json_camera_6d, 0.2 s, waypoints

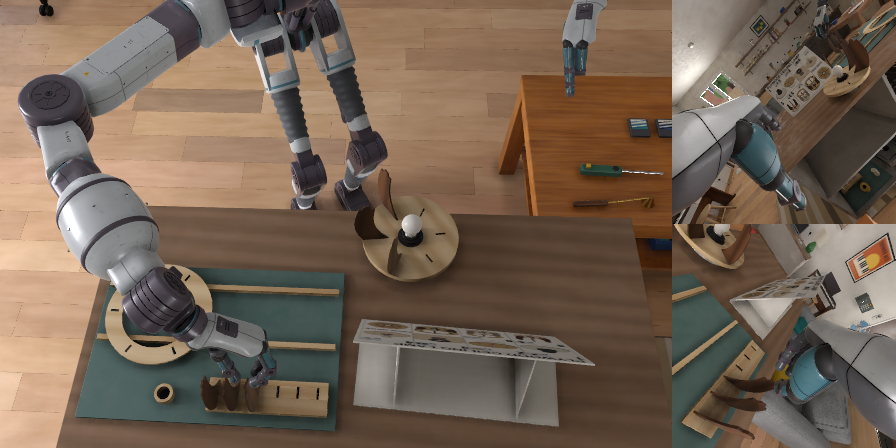R -168 278 1228, 2 77 64, 100 -1 -2, 15, tips 21 40 153, 34 75 155, 9 76 154. L 541 -339 1521, 13 78 61, 31 -62 72, 83, tips 21 14 152, 22 -125 154, 8 -54 93. Base. Camera 1394, -4 -51 -86
{"right": {"position": [-0.168, 0.278, 1.228], "rotation": [0.003, -0.636, 0.772, 1.000, -0.015, -0.016], "gripper": 0.015, "thumb": [0.021, 0.040, 0.153], "index": [0.034, 0.075, 0.155], "middle": [0.009, 0.076, 0.154]}, "left": {"position": [0.541, -0.339, 1.521], "rotation": [-0.943, -0.097, 0.320, 0.309, -0.618, 0.723], "gripper": 0.083, "thumb": [0.021, 0.014, 0.152], "index": [0.022, -0.125, 0.154], "middle": [0.008, -0.054, 0.093]}, "base": [0.000, 0.000, 0.000]}

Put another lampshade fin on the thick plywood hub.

{"right": {"position": [-0.170, 0.282, 1.232], "rotation": [0.005, -0.634, 0.774, 1.000, -0.011, -0.016], "gripper": 0.015, "thumb": [0.021, 0.040, 0.153], "index": [0.034, 0.076, 0.155], "middle": [0.009, 0.076, 0.154]}, "left": {"position": [0.541, -0.340, 1.521], "rotation": [-0.943, -0.098, 0.319, 0.309, -0.617, 0.724], "gripper": 0.083, "thumb": [0.022, 0.013, 0.152], "index": [0.022, -0.129, 0.153], "middle": [0.008, -0.054, 0.093]}, "base": [0.000, 0.000, 0.000]}
